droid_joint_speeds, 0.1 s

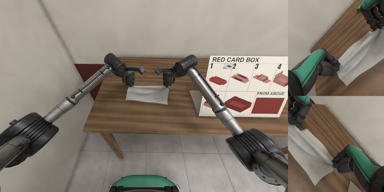R joints 43 22 -31 95 24 -81 20, 591 -128 883, -1 -2 -100, 98 20 -1, 0, tips 13 43 123, 21 50 126, 3 49 125, -13 47 122, -28 49 109. L joints 53 24 -48 91 31 -77 32, 592 74 883, -2 1 -100, -97 22 2, 0, tips 14 -44 124, 23 -54 127, 2 -47 124, -13 -47 122, -27 -49 109. Torso joints 255. Base. Head 0 42. Camera 132 0 1306, 66 0 -75, 0 -100 0

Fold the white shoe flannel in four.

[0.11, -0.02, 0.03, 0.06, 0.05, -0.17, 0.00, 1.00, 0.000, 0.000, 0.000, 0.000, 0.000, 0.000, 0.000, 0.000, 0.000, 0.000, 0.000, 0.000, 0.000, 0.000, 0.000, 0.09, 0.01, 0.06, 0.08, 0.07, -0.16, -0.01, 1.00, 0.000, 0.000, 0.000, 0.000, 0.000, 0.000, 0.000, 0.000, 0.000, 0.000, 0.000, 0.000, 0.000, 0.000, 0.000, 0.000, 0.000, 0.000, 0.00, 0.00, 0.00]
